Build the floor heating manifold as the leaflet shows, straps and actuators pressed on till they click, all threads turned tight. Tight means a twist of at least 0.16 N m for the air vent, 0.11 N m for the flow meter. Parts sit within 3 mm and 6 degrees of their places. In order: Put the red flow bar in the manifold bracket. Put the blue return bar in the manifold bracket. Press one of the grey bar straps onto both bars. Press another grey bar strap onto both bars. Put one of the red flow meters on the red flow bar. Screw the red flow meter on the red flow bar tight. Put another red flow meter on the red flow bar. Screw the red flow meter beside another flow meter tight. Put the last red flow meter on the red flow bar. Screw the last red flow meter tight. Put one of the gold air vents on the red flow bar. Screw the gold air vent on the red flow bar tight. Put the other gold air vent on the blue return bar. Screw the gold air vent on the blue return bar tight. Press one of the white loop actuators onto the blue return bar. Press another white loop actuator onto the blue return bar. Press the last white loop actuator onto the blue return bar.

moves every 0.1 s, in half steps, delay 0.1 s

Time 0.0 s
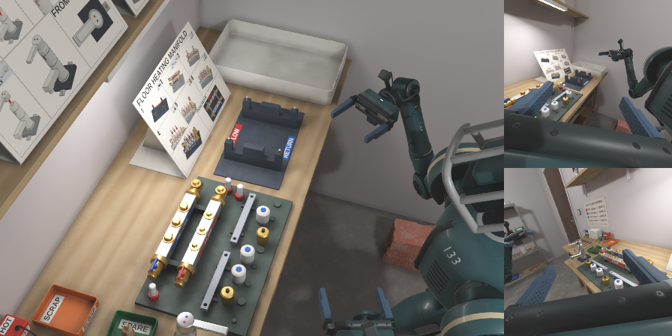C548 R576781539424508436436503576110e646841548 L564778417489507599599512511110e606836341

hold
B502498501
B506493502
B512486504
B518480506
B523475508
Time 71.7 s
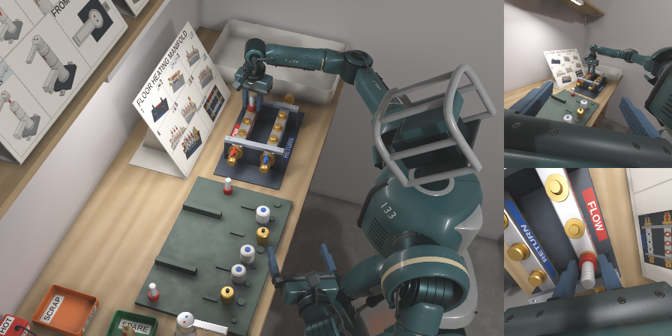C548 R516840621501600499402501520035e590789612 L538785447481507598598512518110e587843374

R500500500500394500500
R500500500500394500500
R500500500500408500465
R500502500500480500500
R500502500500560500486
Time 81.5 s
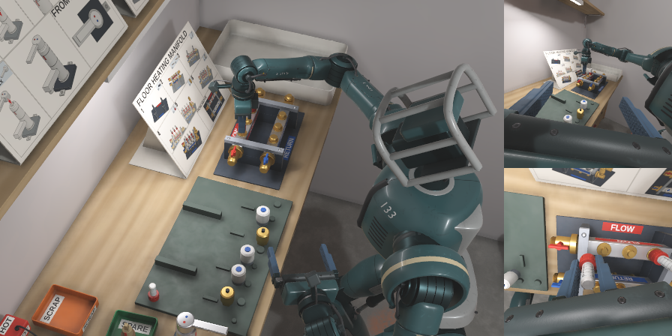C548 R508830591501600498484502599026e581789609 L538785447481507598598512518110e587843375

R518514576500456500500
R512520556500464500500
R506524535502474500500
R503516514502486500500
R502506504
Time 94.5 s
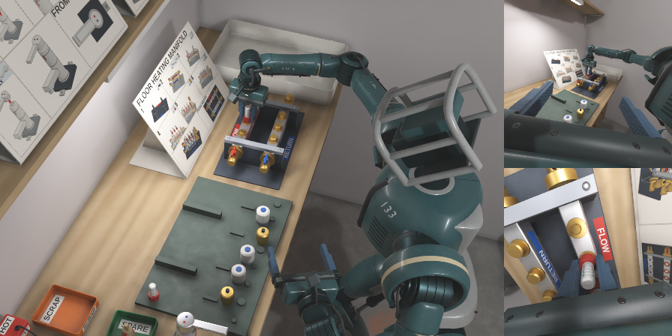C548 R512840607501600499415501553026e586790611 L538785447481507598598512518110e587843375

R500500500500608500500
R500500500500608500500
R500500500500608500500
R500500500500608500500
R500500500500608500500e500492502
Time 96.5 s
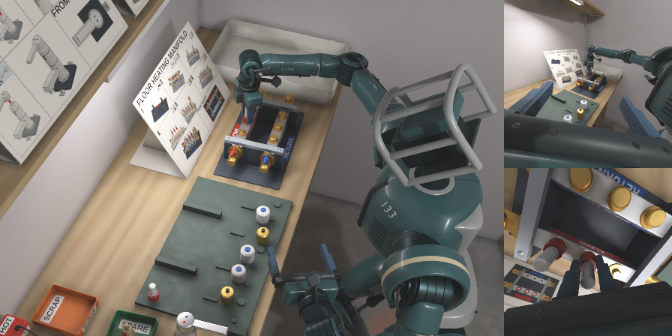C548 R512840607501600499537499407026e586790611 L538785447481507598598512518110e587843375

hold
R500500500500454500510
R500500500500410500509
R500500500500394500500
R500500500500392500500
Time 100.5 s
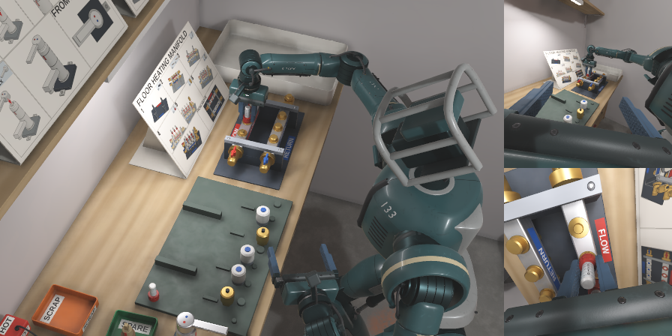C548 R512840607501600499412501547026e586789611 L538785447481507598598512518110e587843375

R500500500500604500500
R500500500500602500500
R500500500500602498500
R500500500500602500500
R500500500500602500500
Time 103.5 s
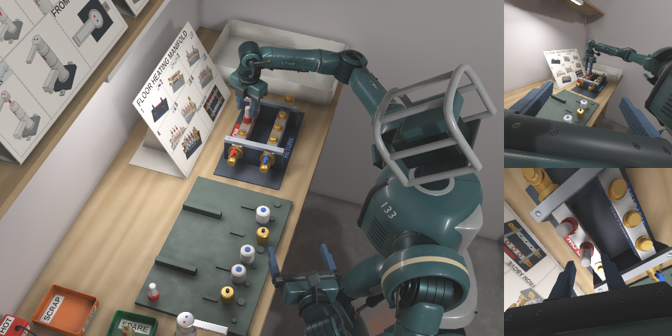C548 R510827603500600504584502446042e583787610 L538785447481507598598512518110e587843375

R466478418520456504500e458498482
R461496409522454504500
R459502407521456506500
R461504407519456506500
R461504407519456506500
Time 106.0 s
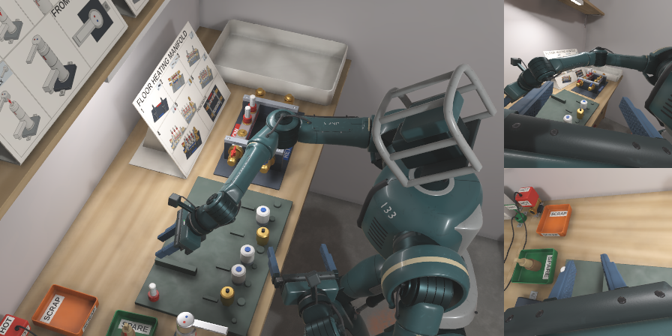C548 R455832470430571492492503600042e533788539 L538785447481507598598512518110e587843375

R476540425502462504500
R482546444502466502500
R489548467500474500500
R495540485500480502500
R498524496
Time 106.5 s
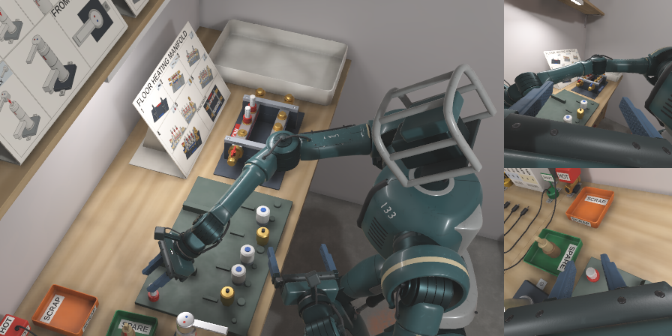C548 R451843456434570473463501593042e534795530 L538785447481507598598512518110e587843374

hold
hold
hold
R502524502500498498500
R504546504
R504554502
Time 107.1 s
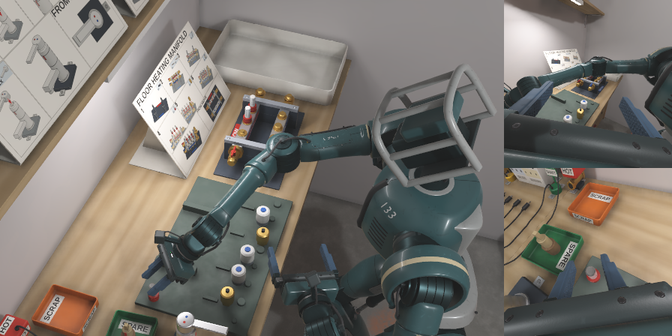C548 R451846457435570472462501592042e534797530 L538785447481507598598512518110e587843375

R502550502
R500540498
R500528498
R502514500
R500504502
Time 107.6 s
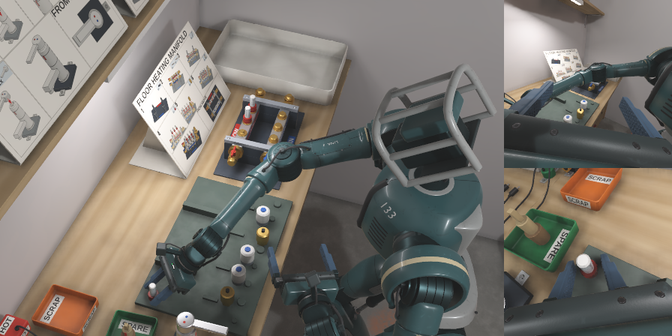C548 R452859457435571472462501592042e536804528 L538785447481507598598512518110e587843375

hold
R500500500500500498460
R500500500500500498460
R500498500500500500464
hold
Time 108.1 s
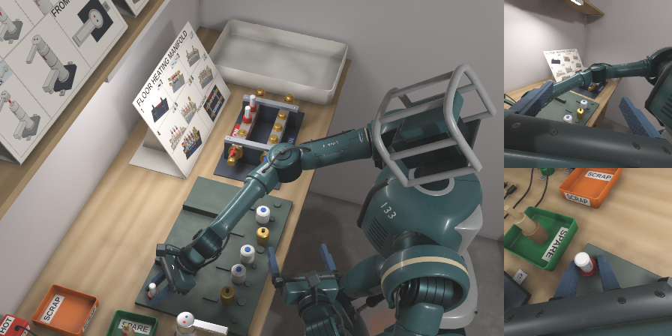C548 R452859457436571472462502592026e536803528 L538785447481507598598512518110e587843375

hold
hold
R500474502500502500500
R501446508500504500500
R509430529500508500500
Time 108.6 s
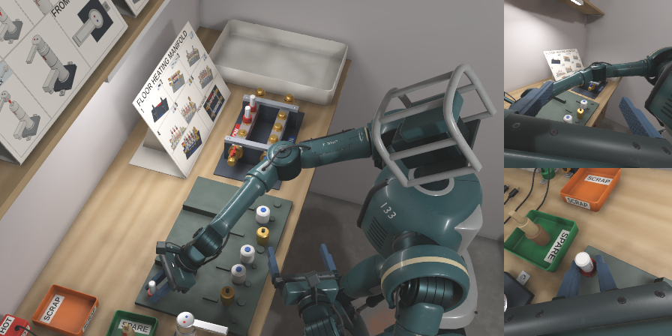C548 R452853458435571473463501593026e535801530 L538785447481507598598512518110e587843375

R519428552500510500500
R526440575500512500500e495460588
R533458588500514500500e504466597
R536472596500514498500
R538482600500512498500
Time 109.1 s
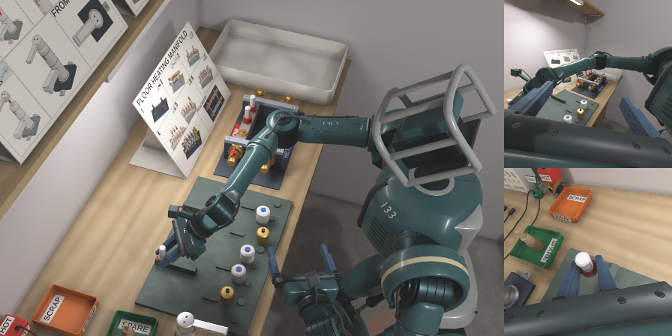C548 R459838478432571481474501597026e535791553 L538785447481507598598512518110e587843375

R536488600500512500500
R538494602500514500500
R538496602500514498500e537492586
R540498603500514498500e540490579
R540498603500514498500e546494577
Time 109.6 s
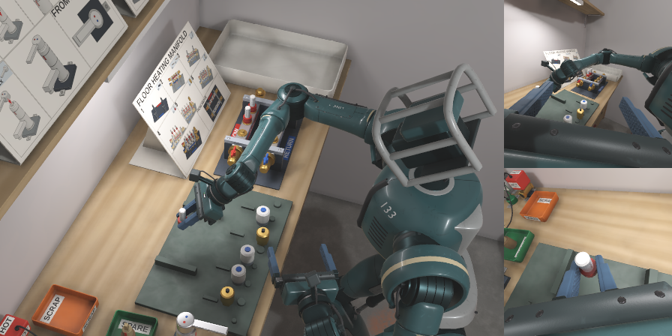C548 R470835506430570489486501599026e544789578 L538785447481507598598512518110e587843375

R538500600500514498500e551496574
R538498602500512500500e557498570
R538498602502512500500e563492571
R540498601500514498500
R538496598500514498500
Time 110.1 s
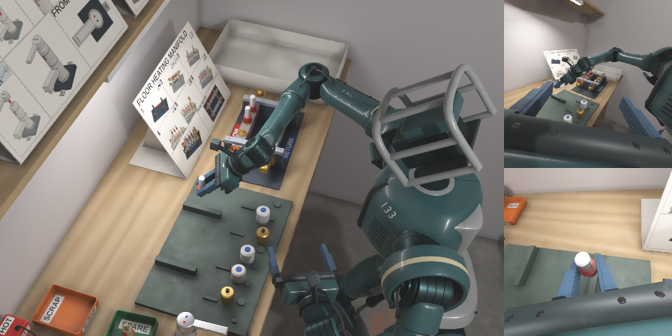C548 R481834534429571498499501600026e561788597 L538785447481507598598512518110e586843374

R538494600500514500500
R538498600500514500500
R538498598502512500500e580494543
R538496600502512500500e584490539
R538496600500514500500e585492533
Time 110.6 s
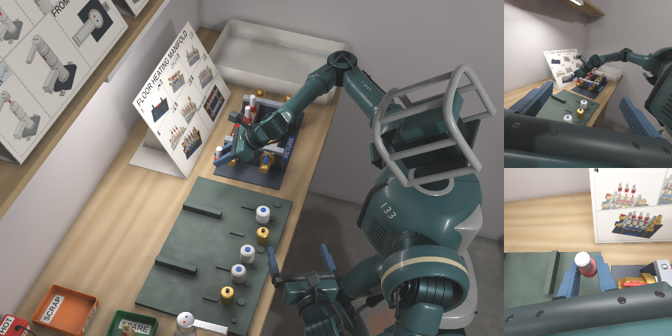C548 R492833562429570508511500599026e583787610 L538785447481507598598512518110e587843375

R538496598500514498500
R538496596500512498500 L500500500
R536496596500512500500
R531498586500512500500
R527500571500510500500
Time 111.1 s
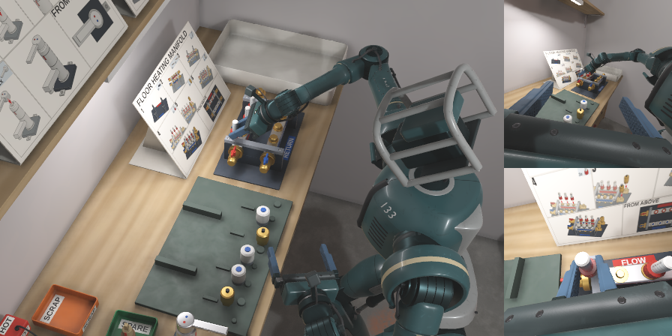C548 R502832588431571516523500597026e605786615 L538785447481507598598512518110e587843375

R521510552500508500500
R513516533500506500500
R506514517
hold
hold
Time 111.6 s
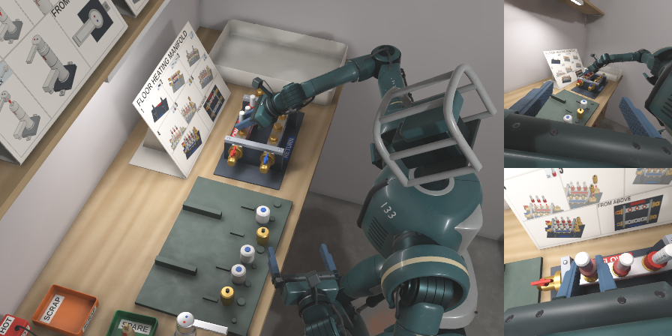C548 R505835596432571519527500596026e611786615 L538785447481507598598512518110e587843375

hold
hold
hold
R498498498
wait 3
R504508496
R507516495502502500500
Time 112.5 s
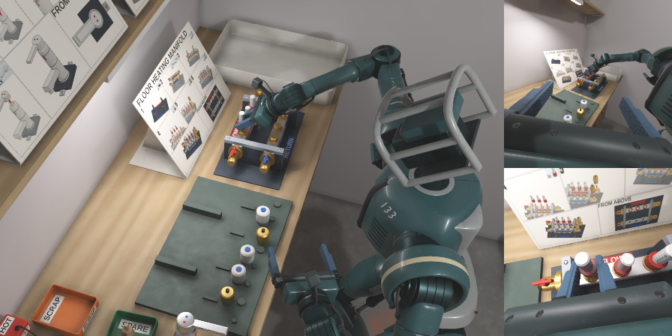C548 R505834596432571519527500596026e611786615 L538785447481507598598512518110e587843375

R504518496
R502516500
R500514500
R500510500
R500506500
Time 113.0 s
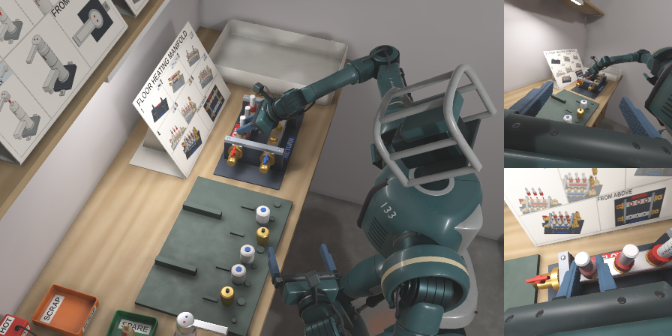C548 R506839595432570521528499596026e610786615 L538785447481507598598512518110e587843375

hold
hold
R500502500500500500510
hold
hold
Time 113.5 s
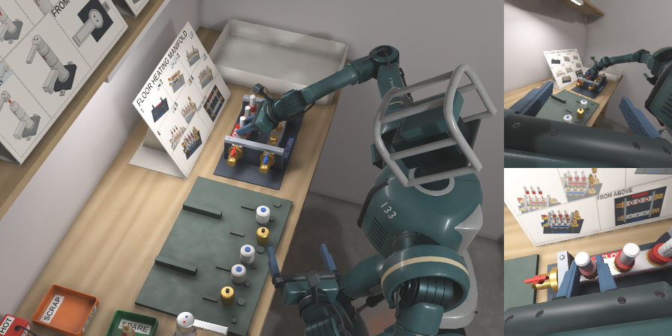C548 R506839595432571520528500596034e610786615 L538785447481507598598512518110e587843375

hold
R500500500499500494500
R500500500496500481500
R502500500493500473500
R502502500491500469500
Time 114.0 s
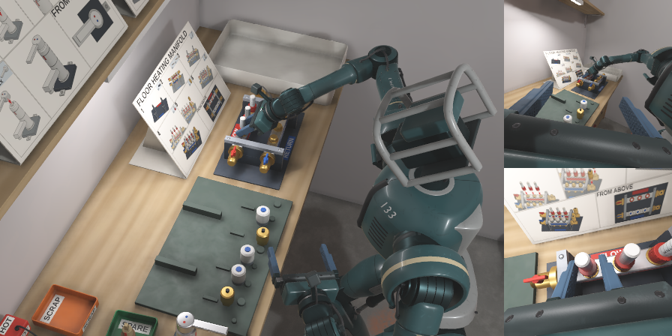C548 R506840595439577518528499596036e607786615 L538785447481507598598512518110e587843375

R502502500491500467500
R502500498491500467500
R504500498491500469500
R504500498491500469500
R504500498491500469500e453490491
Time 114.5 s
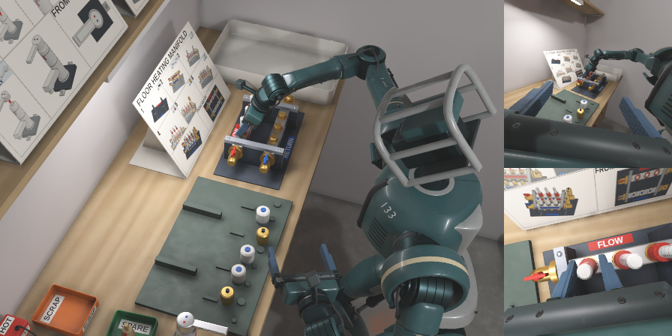C548 R507840595465593510527500596036e596786614 L538785447481507598598512518110e587843375

R502500498491500469500
R502500498493500471500
R502498498495500475500
R504496500494500477500
R504498500494500477500
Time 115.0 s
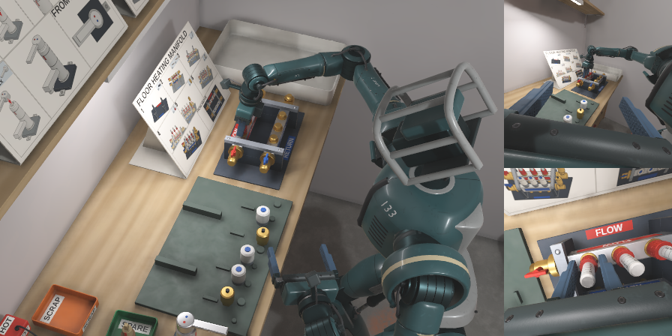C548 R508839594491600502527500596036e585785611 L538785447481507598598512518110e588843375

R502498498496500483500
R500500498499500492500
R500500500
hold
R500500500500500500464
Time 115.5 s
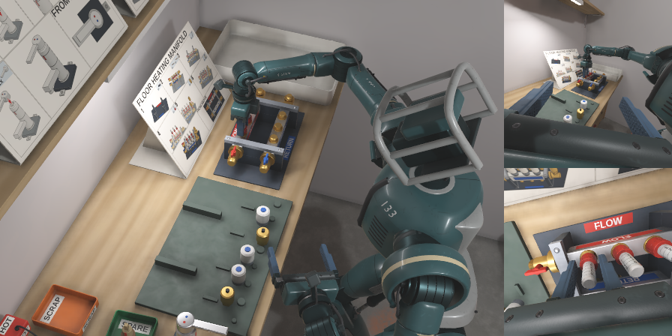C548 R508839594502600500527500596036e581784610 L538785447481507598598512518110e588843375

R500500500
hold
hold
hold
hold
R500500500500544500505
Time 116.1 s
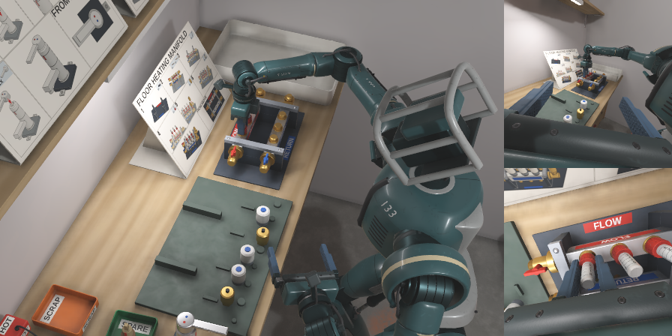C548 R509839594502600500527500596025e581784610 L538785447481507598598512518110e588843375

R500500500500588500500
R500500500500602502500e500494500 Le498500500
R500500500500602502500
R500500500500602500500
R500500500500602500500
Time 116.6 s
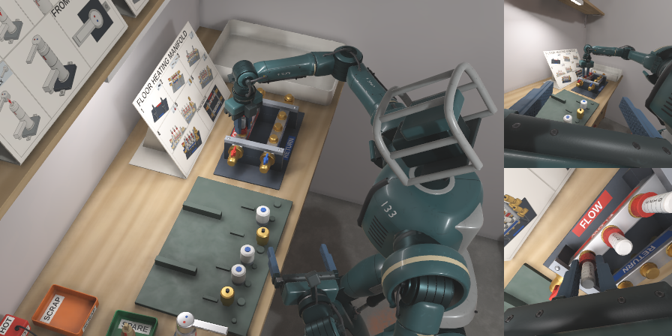C548 R508839594501600500588499547026e581784610 L538785447481507598598512518110e587843375

R500500500500602500500
R500500500500602500500
R500500500502602500500e500494500 Le498500500
R500500500502602500500
R500500500502602500500
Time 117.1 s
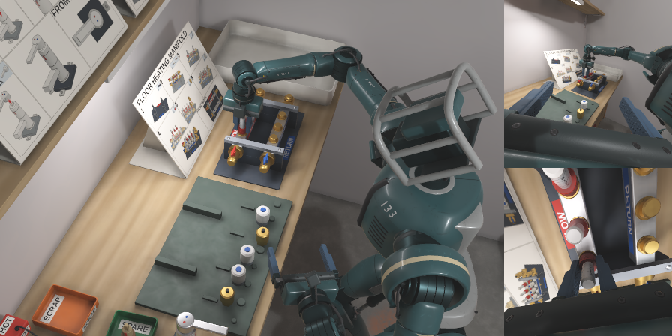C548 R508839594502600500589498454026e581784610 L538785447481507598598512518110e587843375

R500500500500588500500
R500500500500512500500
R500500500500434500510
R500500500500398500509
R500500500500392500500
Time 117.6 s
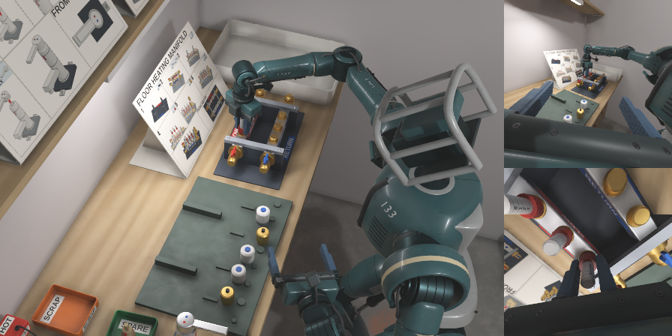C548 R508839594502600499583498444035e581784609 L538785447481507598598512518110e587843375

R500500498500390500500e500494500 Le498500500
R500500500500390500500
R498500500500392500500
R500500500500392500500
R500500500500390500500
